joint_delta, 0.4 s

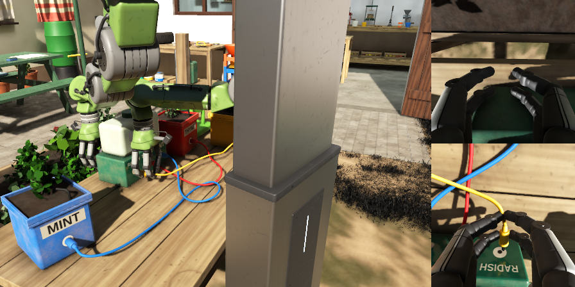R joints -34 -26 57 60 38 -114 -40, 363 -2 50, -3 -1 -100, -37 93 0, 0, tips 18 -4 146, 18 8 147, -18 15 146, -18 -12 145. L joints -16 25 23 33 150 102 -91, 568 53 41, -5 -1 -100, 26 -97 0, 27, tips 18 22 146, 18 -22 147, -18 -21 146, -18 22 147. Torso joints 782. Base. Camera -420 568 542, 61 -69 -38, -75 -66 -1

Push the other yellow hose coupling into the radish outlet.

R504487508506502498522500t500527483i500461473m500464478r500534479 L499496503503499503500501t500500500i500500500m500500500r500499500 B500500500
